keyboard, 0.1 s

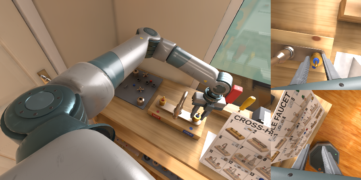R 486 405 -5, 0 100 0, -21 0 -98, 40. L 334 612 350, 0 100 1, 96 0 -27, 40. Base. Head 47 48. Camera 711, 0 75 67, 100 0 0

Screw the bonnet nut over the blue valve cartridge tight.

L> a1
